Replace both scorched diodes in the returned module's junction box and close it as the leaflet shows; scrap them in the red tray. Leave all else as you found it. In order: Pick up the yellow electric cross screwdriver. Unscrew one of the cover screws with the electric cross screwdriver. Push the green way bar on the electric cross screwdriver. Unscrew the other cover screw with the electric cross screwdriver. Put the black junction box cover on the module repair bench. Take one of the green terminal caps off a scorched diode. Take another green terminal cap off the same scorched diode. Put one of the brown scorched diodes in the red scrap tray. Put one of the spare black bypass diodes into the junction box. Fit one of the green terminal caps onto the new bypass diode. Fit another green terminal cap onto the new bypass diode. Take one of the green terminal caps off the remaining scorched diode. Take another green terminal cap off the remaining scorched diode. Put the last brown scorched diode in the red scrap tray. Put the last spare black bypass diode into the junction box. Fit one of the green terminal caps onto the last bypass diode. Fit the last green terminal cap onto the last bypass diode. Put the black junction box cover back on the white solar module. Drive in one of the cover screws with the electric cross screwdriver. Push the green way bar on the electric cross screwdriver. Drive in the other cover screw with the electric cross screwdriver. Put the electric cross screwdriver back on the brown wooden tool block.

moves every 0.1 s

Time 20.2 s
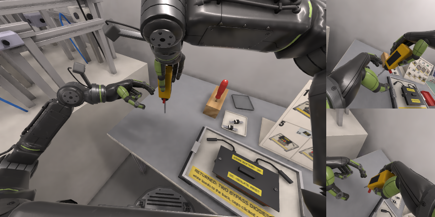C548 R497558333500600500521499598036t515520624i521571625m504572625r488568621l472567609e569515304 L484572330589534469467500406066t515494624i524413625m506412625r490460566l479461560e386596275 E504548

R490498489500512500500e479476490
R499498497500507501500e491488494
hold
hold
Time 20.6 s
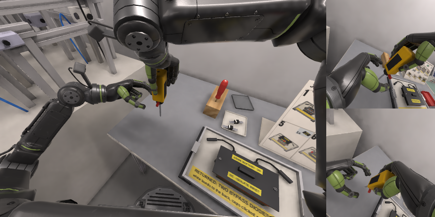C548 R494558331500600501532499595036t515520624i521571625m504572625r488568621l472567609e563509301 L484572330589535469467500405066t515494624i524413625m506412625r490460566l479461560e386596276 E504548

L500499499
hold
hold
L501498498
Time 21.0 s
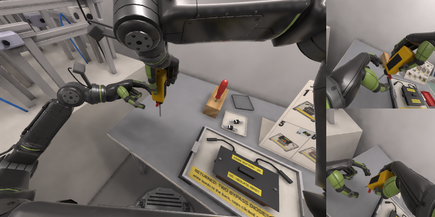C548 R494558331500600500532500595036t515520624i521571625m504572625r488568621l472567609e563509301 L483572330589535469468500405066t515494624i524413625m506412625r490460566l479461560e386596276 E504548

hold
L502498498
hold
hold
hold
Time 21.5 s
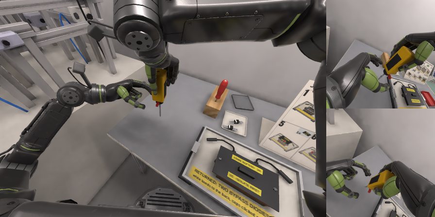C548 R494558331500600500532500595036t515520624i521571625m504572625r488568621l472567609e563509301 L484572329589535469468500405066t515494624i524413625m506412625r490460566l479461560e386596276 E504548

B499499497
B496495488
R502498498 B491489474
B485482460
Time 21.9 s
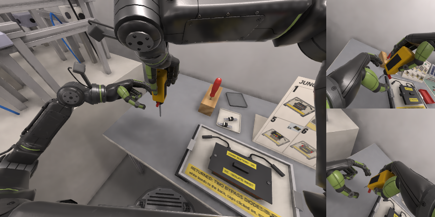C548 R495558330500600500532500595036t515520624i521571625m504572625r488568621l472567609e563509302 L484572329589534469468500405066t515494624i524413625m506412625r490460566l479461560e386596274 E504548

L505497496501500500500 B480477447
B476473438
L501499498 B474471431
B472469427
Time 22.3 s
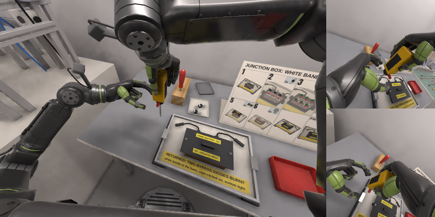C548 R495558330500600500532500595036t515520624i521571625m504572625r488568621l472567609e559509304 L484572329589534470467500405066t515494624i524413625m506412625r490460566l479461560e383596273 E504548

B472469427
B473471429
B476473435
B479476444
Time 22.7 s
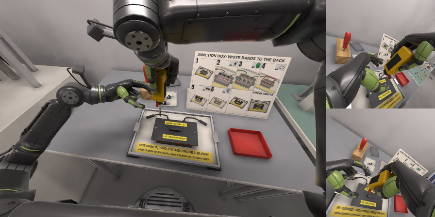C548 R494558331500600500532500595036t515520624i521571625m504572625r488568621l472567609e559509304 L483572330589535470468500405066t515494624i524413625m506412625r490460566l479461560e383596274 E504548

B483481455
B488487468
B494493483
hold
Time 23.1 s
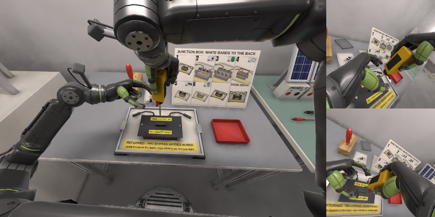C548 R494558331500600501532500595036t515520624i521571625m504572625r488568621l472567609e562509302 L483572330589535470468500405066t515494624i524413625m506412625r490460566l479461560e385596276 E504548

hold
hold
hold
hold
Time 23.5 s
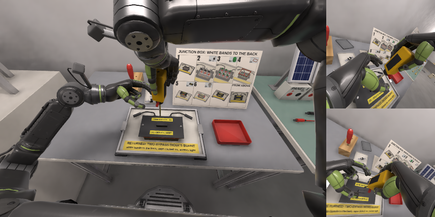C548 R494558331500600500532500595036t515520624i521571625m504572625r488568621l472567609e563509301 L484572329589534470468500405066t515494624i524413625m506412625r490460566l479461560e386596275 E504548

R503497497500500500500
hold
hold
hold
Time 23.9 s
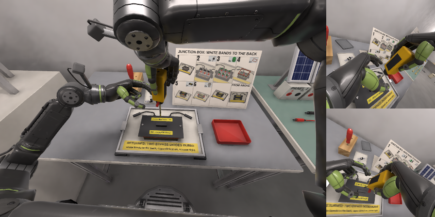C548 R494558331500600500532500595036t515520624i521571625m504572625r488568621l472567609e563509301 L483572330589534470468500405066t515494624i524413625m506412625r490460566l479461560e386596275 E504548

hold
hold
hold
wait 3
L512501499
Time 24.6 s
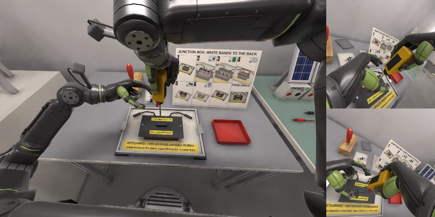C548 R494558331500600500532500595036t515520624i521571625m504572625r488568621l472567609e563509301 L484572330589534470468500405066t515494624i524413625m506412625r490460566l479461560e386596275 E504548

L522504499
L525505497
L522506496
L515503500
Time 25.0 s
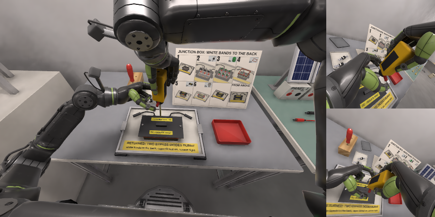C548 R494558331500600500532500595036t515520624i521571625m504572625r488568621l472567609e563509301 L493575329589534469467500405066t515494624i524413625m506412625r490460566l479461560e391599279 E504548

L508500505
L504499508
L503499508
L504499507
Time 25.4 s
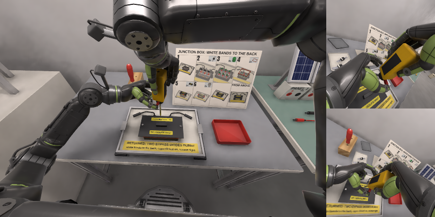C548 R494558331500600500532499595036t515521624i521571625m504572625r488568621l472567609e563509301 L495575332589534469467500405070t515498624i524413625m506412625r490460566l479461560e394600282 E504548

L504499507500500500500t500496500
Lt500494500
L500499499
L494498493
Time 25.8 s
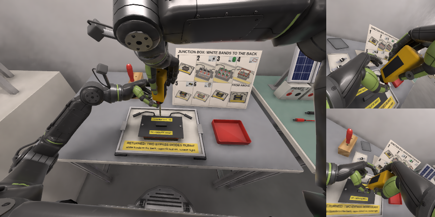C548 R494558331500600500532499595036t515520624i521571625m504572625r488568622l472567609e563509301 L495575334589534469467500406068t515495624i524413625m506412625r490460566l479461560e395600284 E504548

L486496490500501501500t500495501
L472498498502504504500t500497501
L459502509504509508500t500501500
L456515514508516513500
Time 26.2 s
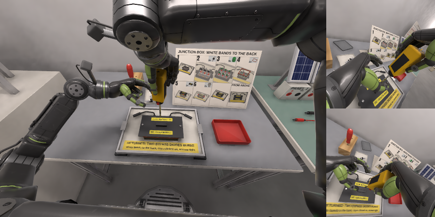C548 R494558331500600500532500595036t515520624i521571625m504572625r488568622l472567609e563509301 L481576335583543463459501409065t515492625i524413625m506412625r490460566l479461560e388595280 E504548

L459526513511522517500
L464529510512523518500
R501498499500499500500 L469526507511521517500
R494499498500493500500 L478519504508515512500
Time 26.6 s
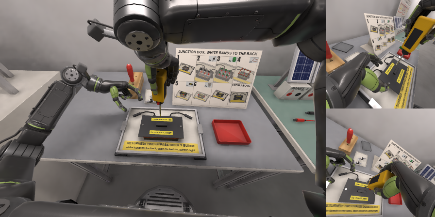C548 R494558331500600500532500595036t515520624i521571625m504572625r488568622l472567609e563509301 L466588338558565451434502425066t515494624i524413625m506412625r490460566l479461560e389591285 E504548

R484501497500486500500 L487511502505509508500
R473503497500477500500 L494504500
R466505498500471501500 L499500500
R466505498500470501500
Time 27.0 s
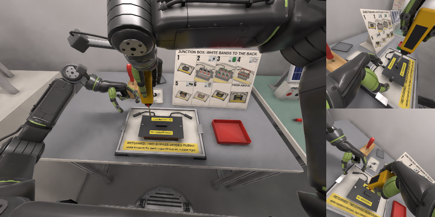C548 R482560330500600499495501600036t515520624i521571625m504572625r488568622l472567609e561512303 L462591340550571449428500430066t515494624i524413625m506412625r490460566l479461560e389589287 E504548

R470505498501473501500
R480506498501482501500e495509505
R490507498500490500500e497505503
R497504498500496500500
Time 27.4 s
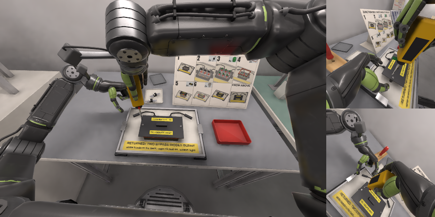C548 R474564330501600500472500596036t515520624i521571625m504572625r488568622l472567609e558517306 L462591340550571450429500430066t515494624i524413625m506412625r490460566l479461560e389589287 E504548

hold
hold
Rt501534488i498480494m502489497
hold
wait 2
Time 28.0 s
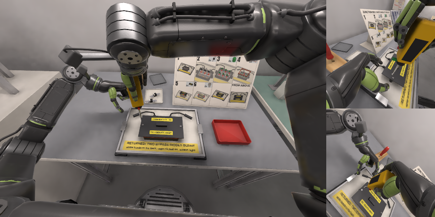C548 R474564330500600500472500596036t515521624i520571625m505572625r488568622l472567609e558517306 L462591340550571450429500430066t515494624i524413625m506412625r490460566l479461560e389589287 E504548

R502500497
R503503495
R503504494
R502504494
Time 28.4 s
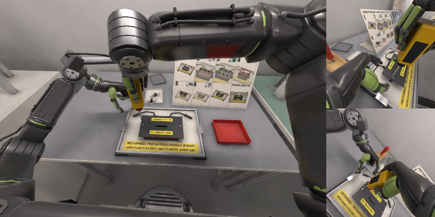C548 R474566329500600500472500596036t515521624i520571625m505572625r488568622l472567609e559517306 L462591340550571450429500430066t515494624i524413625m506412625r490460566l479461560e389589287 E504548

R502503494
R502503495
R502503497
R501503498
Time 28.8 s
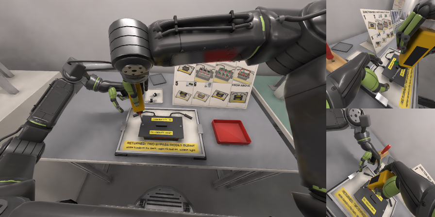C548 R474568327500600500472500596036t515521624i520571625m505572625r488568622l472567609e559518307 L462591340550571450429500430066t515494624i524413625m506412625r490460566l479461560e389589287 E504548

R501502499
R501501499
R501500499
hold
hold
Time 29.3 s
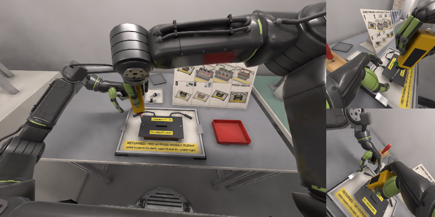C548 R474569327500600500472500596036t515521624i520571625m505572625r488568622l472567609e559519307 L462591340550571450429500430066t515494624i524413625m506412625r490460566l479461560e389589287 E504548

R501504499
R501507499
R502508498
R502508498
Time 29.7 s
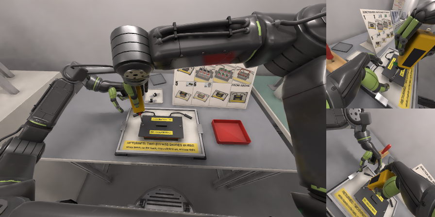C548 R474570328500600501472499596036t515521624i520571625m505572625r488568621l472567609e559519308 L462591340550571450429500430066t515494624i524413625m506412625r490460566l479461560e389589287 E504548

hold
hold
hold
hold
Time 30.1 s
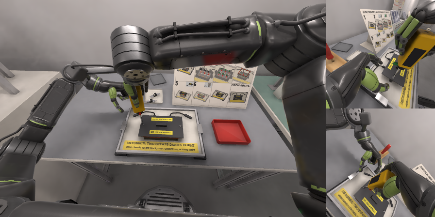C548 R474569328500600501472499596036t515520624i520571625m505572625r488568621l472567609e559519308 L462591340550571450429500430066t515494624i524413625m506412625r490460566l479461560e389589287 E504548

hold
hold
Rt503534489i501481495m499490497
hold
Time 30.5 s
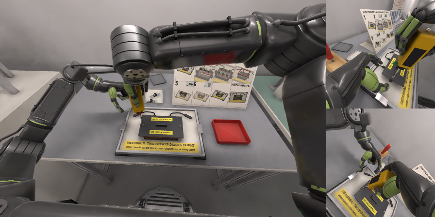C548 R474569328499600501472499596036t515520624i520571625m505572625r488568621l472567609e559519308 L462591340550571450429500430066t515494624i524413625m506412625r490460566l479461560e389589287 E504548

hold
hold
hold
hold
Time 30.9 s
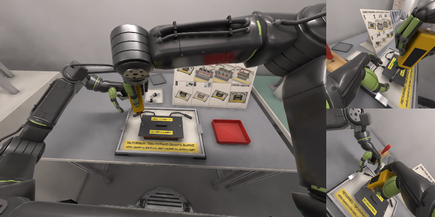C548 R474569328499600501472499596036t516520624i521571625m504571625r488567621l472567609e559519308 L462591340550571450429500430066t515494624i524413625m506412625r490460566l479461560e389589287 E504548

hold
R502509499
hold
R502509498
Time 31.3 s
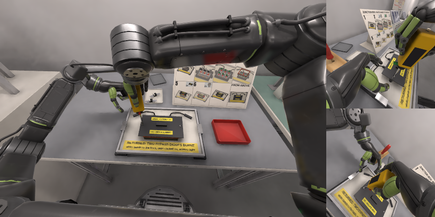C548 R474569328499600501472499596036t516520624i521571625m504571625r488567621l472567609e559519308 L462591340550571450429500430066t515494624i524413625m506412625r490460566l479461560e389589287 E504548

hold
R502509498
hold
hold
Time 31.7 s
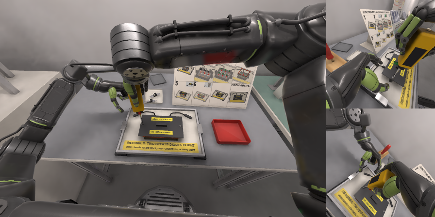C548 R474569328499600501472499596036t517520624i521571625m504571625r488567621l472567609e559519308 L462591340550571450429500430066t515494624i524413625m506412625r490460566l479461560e389589287 E504548

hold
R502509499
hold
hold
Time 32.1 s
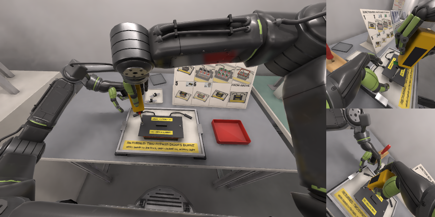C548 R474569328499600501472499596036t517520624i521571625m504571625r488567621l472567609e559519308 L462591340550571450429500430066t515494624i524413625m506412625r490460566l479461560e389589287 E504548

R502509498
hold
hold
hold
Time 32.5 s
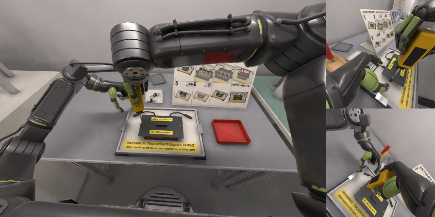C548 R474569328499600501472499596036t517520624i521571625m504571625r488567621l472567609e559519308 L462591340550571450429500430066t515494624i524413625m506412625r490460566l479461560e389589287 E504548

hold
R502508498
R502505498
R501502498
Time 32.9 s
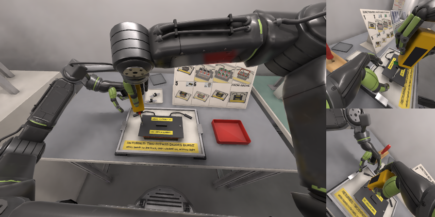C548 R474568328500600501472499596036t516520624i521571625m504571625r488567621l472567609e559519307 L462591340550571450429500430066t515494624i524413625m506412625r490460566l479461560e389589287 E504548

R501501498
hold
hold
L501499498
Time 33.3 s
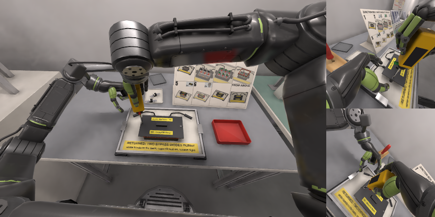C548 R474568327500600500472500596036t516520624i522571625m504572625r488567621l472567609e559519307 L462591340550571450429500430066t515494624i524413625m506412625r490460566l479461560e389589287 E504548

hold
hold
hold
hold
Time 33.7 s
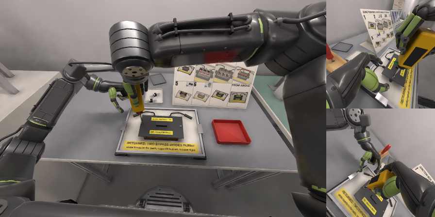C548 R474568327500600500472500596036t516520624i522571625m504572625r488567621l472567609e559519307 L462591340550571450429500430066t515494624i524413625m506412625r490460566l479461560e389589287 E504548

R504491499
R511481498
R531482498e530494493
R552492496e550500490 L503498498
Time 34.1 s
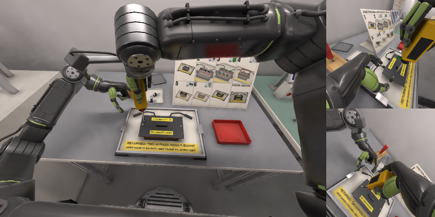C548 R478564327500600500472500596036t517521624i522571625m504572625r488567621l472567609e565517305 L462591339550570449429500430066t515494624i524413625m506412625r490460566l479461560e390589286 E504548

R565497496e561506486 L513498498
R566498496e562510481 L526499498
R561498497e557512478 L539500497
R553499497e549513477 L549500496
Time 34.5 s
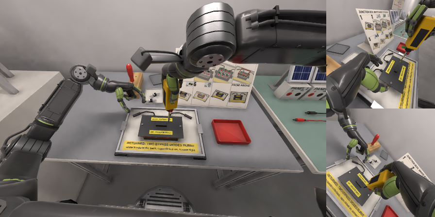C548 R507563326500600500472499596036t516521624i522571625m504572625r488567621l472567609e591521297 L471591339550571449429500430066t515494624i524413625m506412625r490460566l479461560e393591290 E504548

R536502497e533511483 L556498496
R519506498e517509491 L558499496
R506504499e506504497 L553499496
L545499496
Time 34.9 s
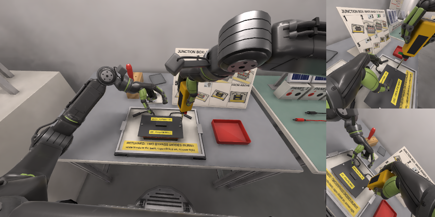C548 R517566326500600500472500596036t516521624i522571625m504572625r488567621l472567609e600524292 L495591338549571449428500430066t515494624i524413625m506412625r490460566l479461560e405593299 E504548

L532498497
L519499498
L508499498
L502499498
